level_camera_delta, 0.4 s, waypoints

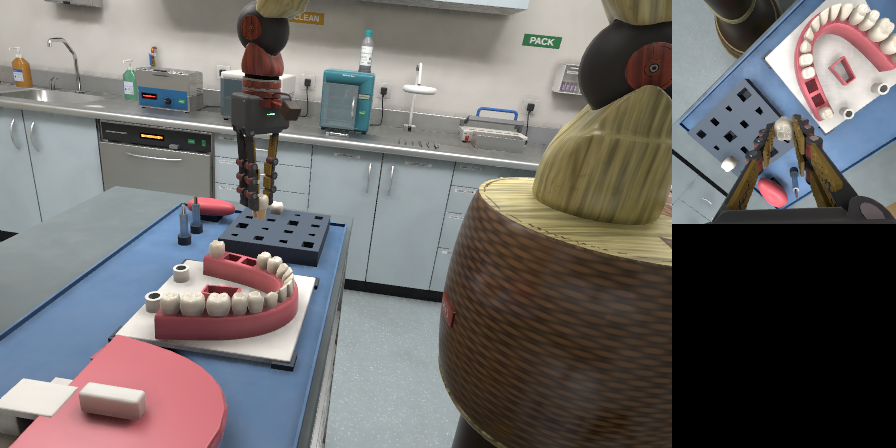R -116 260 737, 0 100 0, -69 0 -72, 27. Base. Camera 404, 4 38 92, 100 -10 0

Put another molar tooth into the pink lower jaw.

R473511434500456500473 B500500500
